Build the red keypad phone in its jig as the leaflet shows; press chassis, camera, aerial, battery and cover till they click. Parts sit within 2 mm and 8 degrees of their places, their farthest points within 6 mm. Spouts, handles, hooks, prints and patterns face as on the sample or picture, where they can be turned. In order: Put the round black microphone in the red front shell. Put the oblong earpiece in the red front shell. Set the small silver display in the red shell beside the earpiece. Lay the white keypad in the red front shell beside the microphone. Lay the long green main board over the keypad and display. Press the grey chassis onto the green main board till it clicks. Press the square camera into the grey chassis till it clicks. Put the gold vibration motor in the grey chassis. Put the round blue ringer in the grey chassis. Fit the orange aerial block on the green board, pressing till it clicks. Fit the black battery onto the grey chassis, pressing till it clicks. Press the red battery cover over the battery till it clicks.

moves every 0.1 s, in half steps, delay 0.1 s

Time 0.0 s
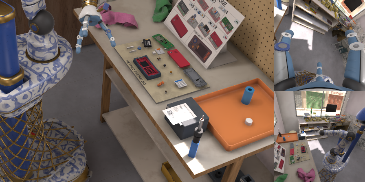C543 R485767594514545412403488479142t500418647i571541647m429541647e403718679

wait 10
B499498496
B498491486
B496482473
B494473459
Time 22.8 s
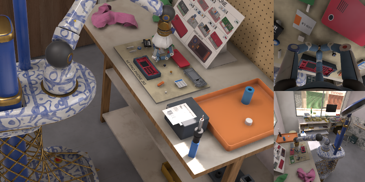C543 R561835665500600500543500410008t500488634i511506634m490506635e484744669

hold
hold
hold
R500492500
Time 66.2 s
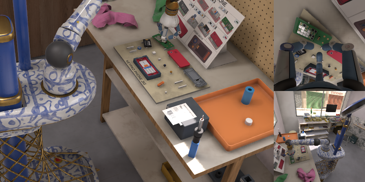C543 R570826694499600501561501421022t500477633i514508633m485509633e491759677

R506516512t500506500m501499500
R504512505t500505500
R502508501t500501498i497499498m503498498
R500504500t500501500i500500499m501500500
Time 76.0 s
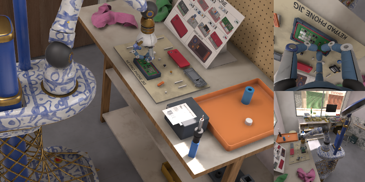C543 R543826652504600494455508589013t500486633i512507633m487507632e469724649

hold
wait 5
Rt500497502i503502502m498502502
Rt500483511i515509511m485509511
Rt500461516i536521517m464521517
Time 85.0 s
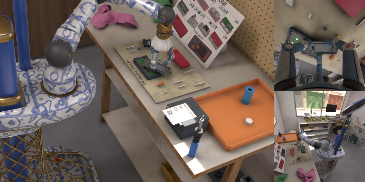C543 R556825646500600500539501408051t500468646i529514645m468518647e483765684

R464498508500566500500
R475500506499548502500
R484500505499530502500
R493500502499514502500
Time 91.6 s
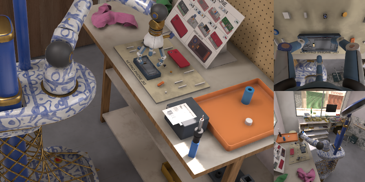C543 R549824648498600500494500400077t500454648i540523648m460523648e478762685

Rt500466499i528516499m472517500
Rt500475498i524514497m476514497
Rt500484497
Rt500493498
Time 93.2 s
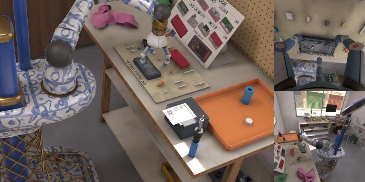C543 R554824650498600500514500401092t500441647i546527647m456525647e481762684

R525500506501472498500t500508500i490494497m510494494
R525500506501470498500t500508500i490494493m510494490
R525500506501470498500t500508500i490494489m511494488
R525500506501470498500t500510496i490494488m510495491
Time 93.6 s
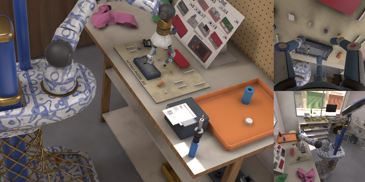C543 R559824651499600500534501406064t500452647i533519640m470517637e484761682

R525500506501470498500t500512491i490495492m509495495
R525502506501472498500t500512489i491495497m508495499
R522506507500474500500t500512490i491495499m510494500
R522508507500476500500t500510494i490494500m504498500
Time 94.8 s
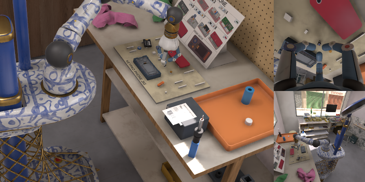C543 R567829653500600501563501423018t500482633i514508633m486508633e490762679

Rt500501500i499500500m501500500
Rt500501500i501500500
Ri501501501m499501501
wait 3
R500506500e502510504
R500514500
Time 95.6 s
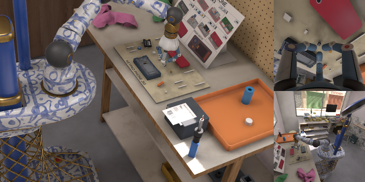C543 R567829653500600501563501423016t500484633i514508633m486508633e490762679

R500518500
R498518499
R498518499
R500516500
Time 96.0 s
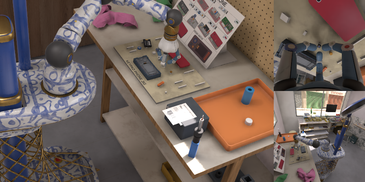C543 R567833653500600501563501423016t500484633i514508633m486508633e491764680

R500510500
hold
hold
hold
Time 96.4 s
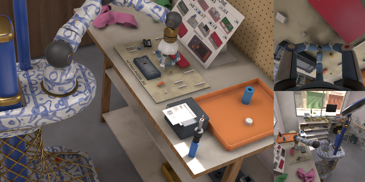C543 R567835653500600501563501423016t500484633i514508633m486508633e491765680

Rt500505500i495497500m504497500
hold
Rt500505500m505497500
Rt500505500i495497500m505497500
Rt500504500i495497500m502499500
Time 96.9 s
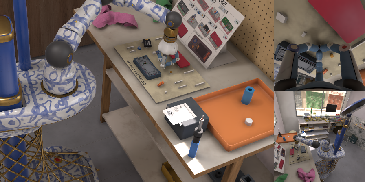C543 R567835653500600501563501423006t500489633i509506633m490506634e491765680

Rt500501499i498498498m503498498
Rt500502497i496497495m505497495
hold
Ri496499497m504498496
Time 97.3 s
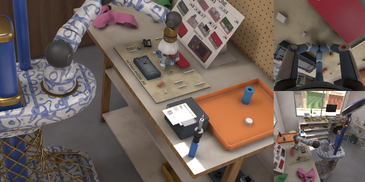C543 R567835653500600501563501423006t500488633i509505633m491505633e491765680

Rm504498497
hold
hold
R500488500
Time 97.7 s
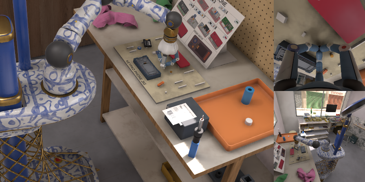C543 R567835653500600501563501423006t500489633i509506633m490505633e491765680

R496476499
R473470502500504500500
R444474505500512500500
R418482509500516500500
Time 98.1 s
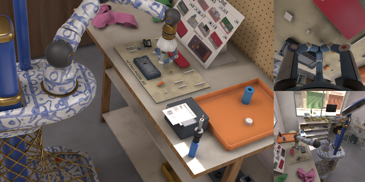C543 R562830654500600501561501420006t500489633i509506633m490505633e485761681

R407494508500518500500
R408500509499518502500e416496525
R417500508499518502500e424502521
R440500507499514502500
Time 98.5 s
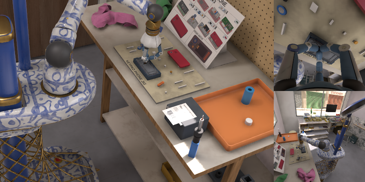C543 R543829656500600501550501413006t500489633i509506633m490505633e468759686

R462500504499508502500
R483500500
hold
hold
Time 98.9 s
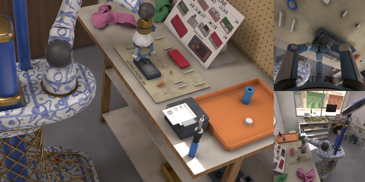C543 R538829656500600500547501412006t500489633i509506633m490505633e463759687

hold
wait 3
R500500500i497497498
R500504500
R500506500
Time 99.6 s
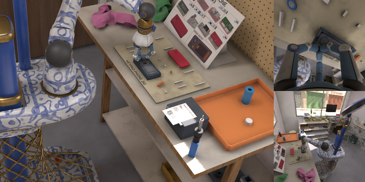C543 R538829656500600500547501412006t500489633i509505633m491505633e463759687

R500508500
R500508500
R500510500
R500508500
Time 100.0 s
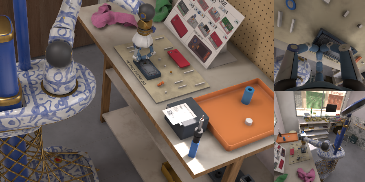C543 R538831656500600500547501412006t500489633i509505633m491505633e463760687

R500506500
R498504499
Rt500503498m503497498
R500500500
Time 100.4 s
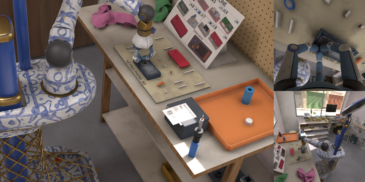C543 R538832656500600500547501412006t500489632i509505633m491505633e463760688

hold
hold
R500500500
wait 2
R500502500t500504497i495497496m504497497
R500504500t500506496i492496494m507495495
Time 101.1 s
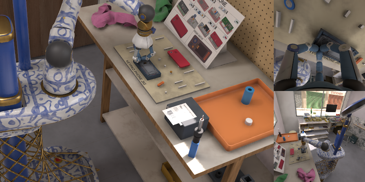C543 R538832656500600500547501412006t500489632i509505633m491505633e463760688

R500508500t500508494i489494492m510493492
hold
R500508500
hold
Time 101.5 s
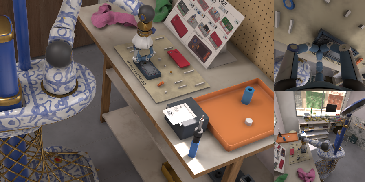C543 R538832656500600500547501412006t500489632i509505633m490505633e464760688

hold
hold
hold
hold
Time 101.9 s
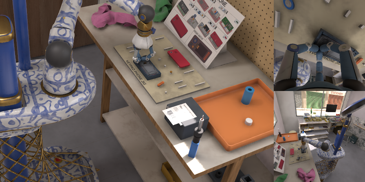C543 R538832656500600500547500412006t500489632i509505633m490506633e463760688

R500506500
R500504500
R500502500
hold
hold
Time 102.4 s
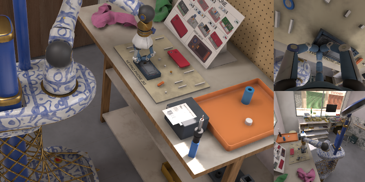C543 R538832656500600500547501412006t500489632i509505633m490505633e464760688

Rt500504497i494497496m505496496
Rt500500499i499500500m501500500
Rt500499500i501500500m499500500
Rt500498500i502501500m498501500
R500500500t500497500i503502500m497502500
Rt500498500
hold
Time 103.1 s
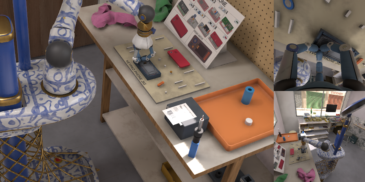C543 R538832656500600500547501412011t500486632i511506633m488507633e464760688

Ri501501500
R500496500
R498490499
R498484499
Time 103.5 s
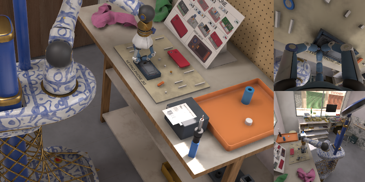C543 R538831656500600500547501412013t500486632i512507633m487507633e463759687

R500480500t500500501
R502480501
R500482500
R500488500
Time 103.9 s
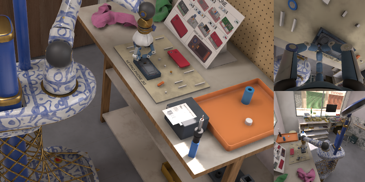C543 R538827656500600500547501412013t500486633i513507633m487507633e463758686

R500494500
hold
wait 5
R508500496t500498500i501501500m499501500
R522500491
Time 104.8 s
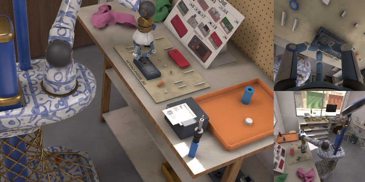C543 R538827656500600500547501412013t500486633i513507633m487507633e463757686

R541500485502498501500
R558500479502496501500i501500500m499500500
R574500471500496500500e578508483
R584500468501494498500e584512478
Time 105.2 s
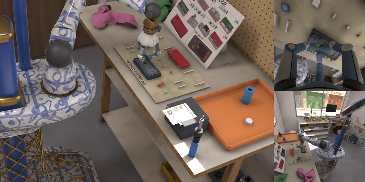C543 R548827653499600501548501412016t500484633i514508633m486508633e476758683

R590500467501494498500
R588502466501494498500
R580504470500494497500
R566508475
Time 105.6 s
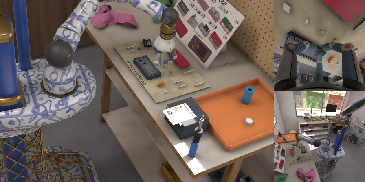C543 R566827646499600501552502415016t500484633i514508633m486508633e493761676

R544512485501498498500
R522512491
R507508498
hold
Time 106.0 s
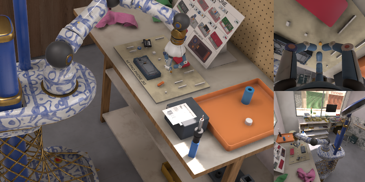C543 R574829642499600501553502415016t500484633i514508633m486508633e499763673

hold
hold
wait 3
R500506500
R501512498
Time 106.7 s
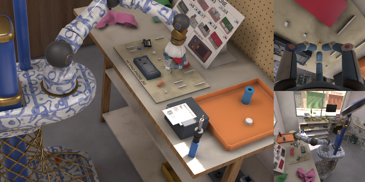C543 R574829643500600501553501415016t500484633i514508633m486508633e499763674

R501518498
R500520500498498499500
R500518500
R500516500500500500500
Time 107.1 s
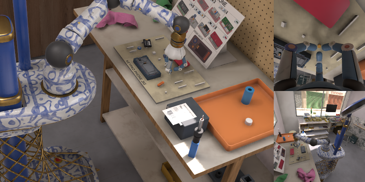C543 R574833642500600501554501416016t500484633i514508633m486508633e499764674

hold
hold
hold
Rt500503500i497498500m503499500
R500500500t500505500i495497500m505498500
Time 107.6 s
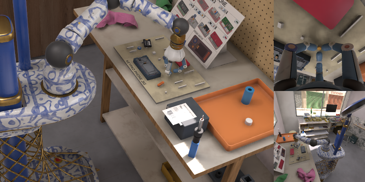C543 R574835642500600501554501416016t500484633i514508633m486508633e500765674

Rt500505500m505497500
Rt500505500i495497500m505497500
Rt500505500i495497500m505497500
Rt500500499i499500499m501499499
